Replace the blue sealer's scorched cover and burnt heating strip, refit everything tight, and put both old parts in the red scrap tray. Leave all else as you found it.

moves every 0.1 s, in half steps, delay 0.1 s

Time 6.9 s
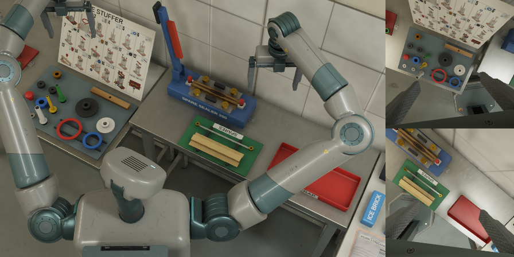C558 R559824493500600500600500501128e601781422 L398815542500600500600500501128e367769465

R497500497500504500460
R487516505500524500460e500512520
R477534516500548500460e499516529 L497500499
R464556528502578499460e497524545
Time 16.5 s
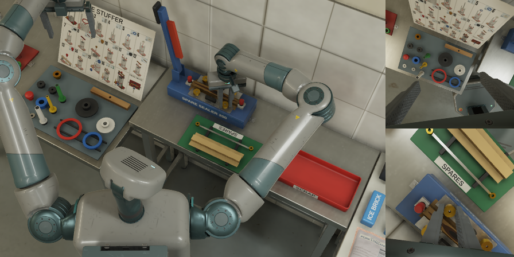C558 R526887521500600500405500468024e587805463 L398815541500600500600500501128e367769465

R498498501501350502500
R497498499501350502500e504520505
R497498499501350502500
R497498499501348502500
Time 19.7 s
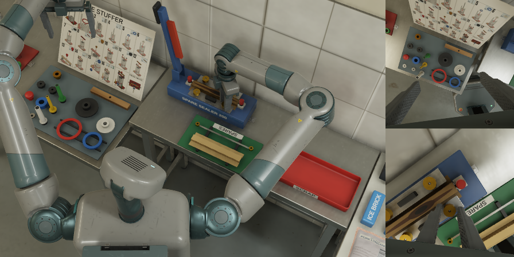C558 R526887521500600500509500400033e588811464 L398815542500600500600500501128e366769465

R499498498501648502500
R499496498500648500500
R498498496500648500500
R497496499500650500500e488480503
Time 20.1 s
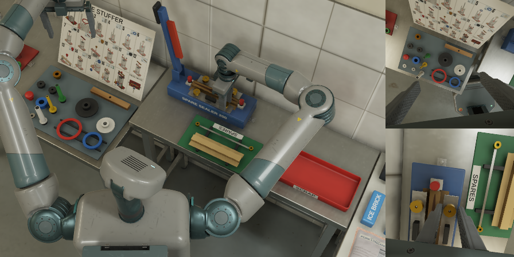C558 R526887521500600500433499426033e588808463 L398815541500600500600500501128e366769465

R499498498500650500500
R499498498500650500500
R499498498500650500500e487476501
R499496498500650500500
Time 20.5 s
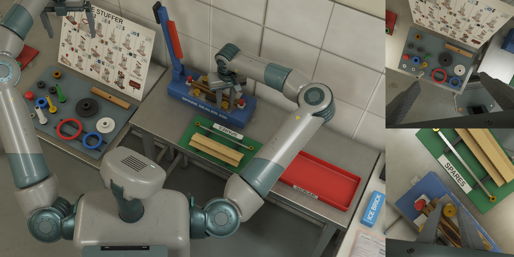C558 R525887521499600500400499500033e587804463 L398815542500600500600500501128e366769465

R499498498500650500500
R499498498500650500500e487474499
R498498496500648500500
R499498498500634500500
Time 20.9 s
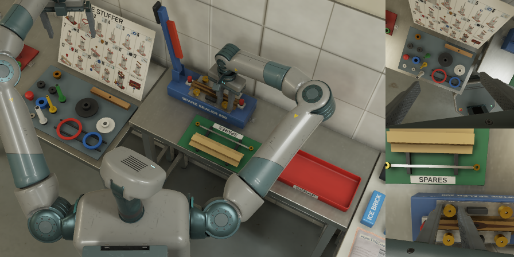C558 R525887521499600500433499574033e585800462 L398815542500600500600500501128e366769465

R499498498499556498500
R499498498499468498483
R499498498499396498500e503518507
R499498498500364500500
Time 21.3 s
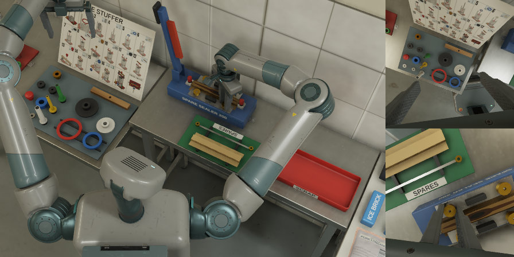C558 R526887521500600500438500579024e585800463 L398815542500600500600500501128e366769465

R499498498500354500500
R499498498500350500500e507526506
R499498498500350500500
R499498498500350500500
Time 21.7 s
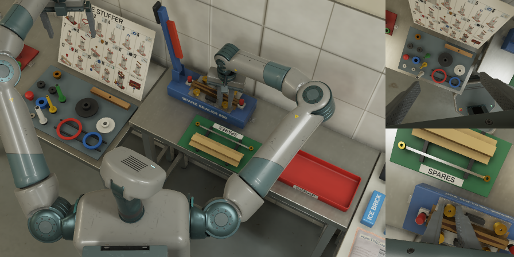C558 R526887521500600500400500508024e586804463 L398815542500600500600500501128e366769465

R499498498500350500500e505524507
R499498498500350500500
R499498498500350500500
R499498498500350500500e504522505
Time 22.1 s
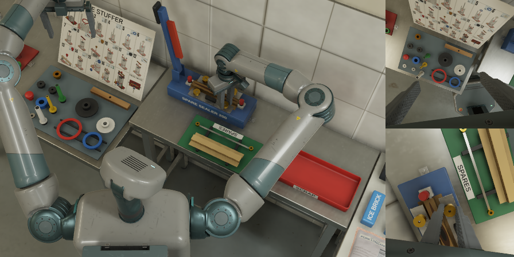C558 R526887521500600500427500432024e588807463 L398815542500600500600500501128e366769465

R499498498500350500500
R497498499500352500500
R497498499500352500500e501518506
R497498499500350500500
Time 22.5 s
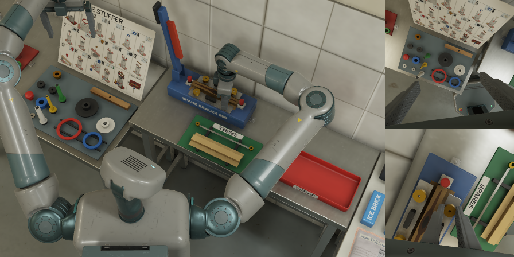C558 R526887521500600500501500400024e588811464 L398815542500600500600500501128e366769465

R499498498500350500500
R499498498500350500500e501518506
R499498498500350500500
R499498498500350500500
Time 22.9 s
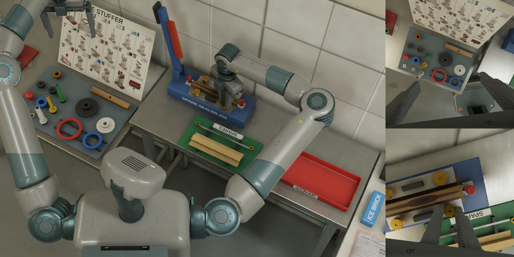C558 R526887521500600500575500434024e589813464 L398815542500600500600500501128e366769465

R498498496500350500500e502516504
R498498496500350500500
R498498496500350500500
R498498496500366500500e500514504
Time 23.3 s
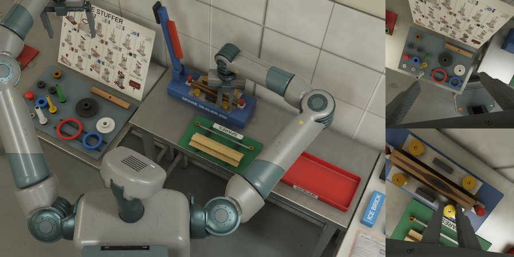C558 R526887521500600500599500511024e590816465 L398815542500600500600500501128e366769465

R499498498500444500500
R499498498500534500510
R499498498500604500509e494490502
R499498498500636500500
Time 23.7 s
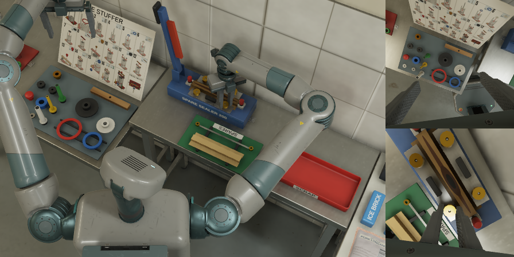C558 R526887521500600500598500518034e590816465 L398815541500600500600500501128e366769465

R499498498500646500500
R499498498500648500500e494484501
R499498498500650500500
R499498498500650500500
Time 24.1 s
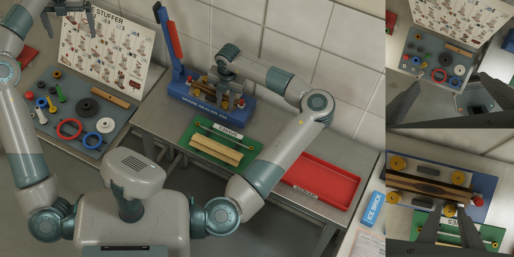C558 R526887521500600500580500440033e589814464 L398815542500600500600500501128e367769465

R497498497500650500500e494484501
R497498497500650500500
R499496498500650500500
R499498498500648500500e494482501
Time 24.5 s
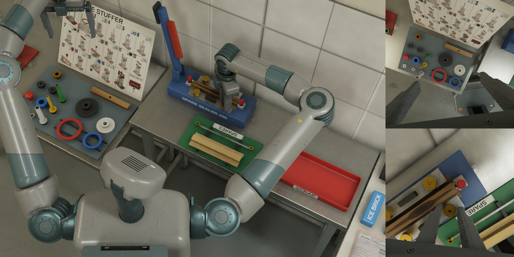C558 R525887521500600500509500400033e588811464 L398815542500600500600500501128e367769465

R499498498500648500500
R499498498500648500500
R498498496500650500500e491480499
R499498498502650499500
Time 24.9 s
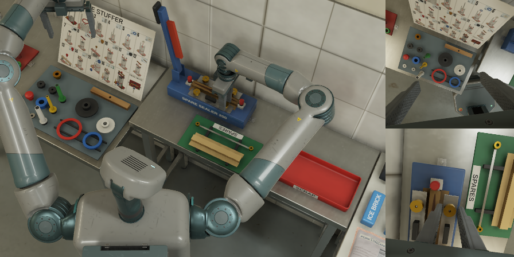C558 R526887521500600499433499426033e588808464 L398815542500600500600500501128e366769465

R499496498502650499500
R499496498500650500500e489478500
R499498498500650500500
R499498498500650500500
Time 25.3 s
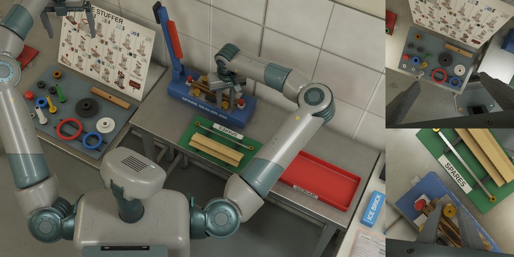C558 R526887521500600500400500500033e587804463 L398815542500600500600500501128e367769465

R499498498500650500500e486476502
R499498498500650500500
R499498498500650500500
R499498498500642500500
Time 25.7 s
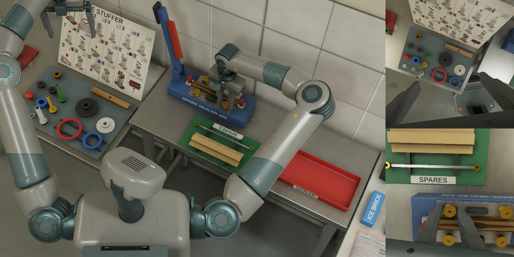C558 R526887521500600500433500574033e585800462 L398815542500600500600500501128e367769465

R499498498500602500500
R497496499500558500500
hold
R499498498
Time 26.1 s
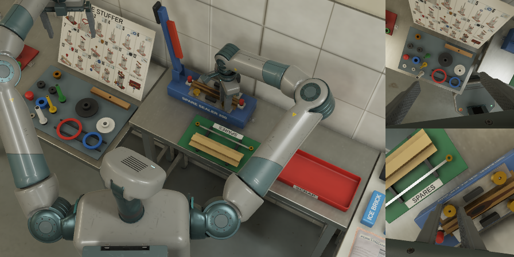C558 R525887521500600500473500596033e584798462 L398815542500600500600500501128e367769465

hold
hold
R498498496500452500483e498504505
R498498496500406500500
R499498498500368500500
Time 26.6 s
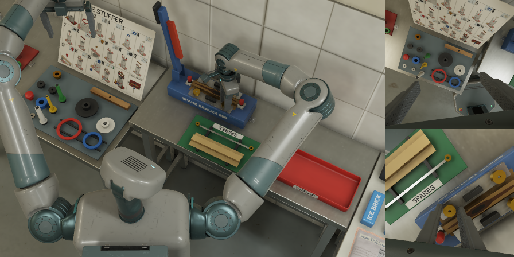C558 R526887521500600500462500593024e584799462 L398815542500600500600500501128e366769465

R499498498502356499500
R499498498502352499500e507526506
R499498498502352499492
R499498498500352500500
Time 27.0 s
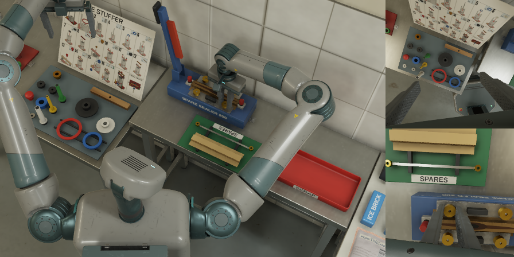C558 R526887521500600500408500538024e586803463 L398815542500600500600500501128e366769465

R499498498500350500500e505524507
R499498498500350500500
R499498498500350500500
R499498498500350500500e503522507
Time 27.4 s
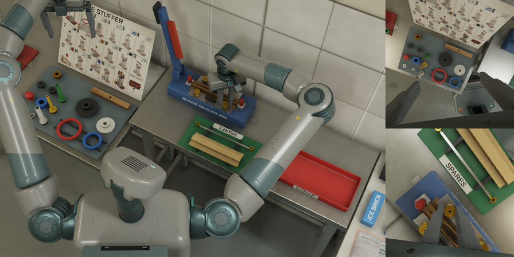C558 R526887521500600500409500458024e587807463 L398815541500600500600500501128e366769465

R499498498500350500500
R499498498500350500500
R499498498500350500500e501520506
R499498498500350500500
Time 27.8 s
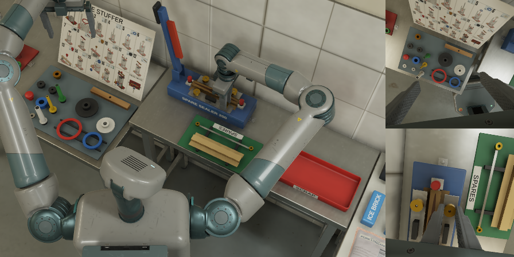C558 R526887521500600500471500404024e588810464 L398815542500600500600500501128e366769465

R499498498500350500500
R499498498500352500500e501518506
R499498498500352500500
R499498498500350500500
